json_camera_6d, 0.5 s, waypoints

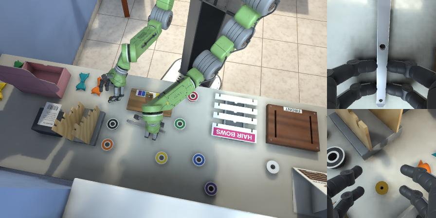R -269 -71 1039, -50 66 56, -64 -71 27, 57, tips 18 -36 147, 18 37 147, -18 37 147, -18 -36 147. L -45 101 1049, -1 36 93, 30 -89 35, 11, tips 18 14 131, 18 -14 131, -18 -14 131, -18 14 131. Base. Camera 1013, 1 -36 -93
{"right": {"position": [-0.269, -0.071, 1.039], "rotation": [-0.582, 0.223, -0.782, -0.643, -0.715, 0.274], "gripper": 0.057, "thumb": [0.018, -0.036, 0.147], "index": [0.018, 0.037, 0.147], "middle": [-0.018, 0.037, 0.147], "ring": [-0.018, -0.036, 0.147]}, "left": {"position": [-0.045, 0.101, 1.049], "rotation": [-0.953, -0.286, 0.099, 0.302, -0.888, 0.346], "gripper": 0.011, "thumb": [0.018, 0.014, 0.131], "index": [0.018, -0.014, 0.131], "middle": [-0.018, -0.014, 0.131], "ring": [-0.018, 0.014, 0.131]}, "base": [0.000, 0.000, 0.000]}

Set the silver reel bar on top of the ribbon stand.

{"right": {"position": [-0.269, -0.071, 1.039], "rotation": [-0.582, 0.223, -0.782, -0.643, -0.715, 0.274], "gripper": 0.057, "thumb": [0.018, -0.036, 0.147], "index": [0.018, 0.037, 0.147], "middle": [-0.018, 0.037, 0.147], "ring": [-0.018, -0.037, 0.147]}, "left": {"position": [-0.045, 0.101, 1.050], "rotation": [-0.953, -0.285, 0.099, 0.302, -0.889, 0.345], "gripper": 0.000, "thumb": [0.018, 0.002, 0.122], "index": [0.018, 0.008, 0.117], "middle": [-0.018, 0.008, 0.117], "ring": [-0.018, -0.008, 0.117]}, "base": [0.000, 0.000, 0.000]}
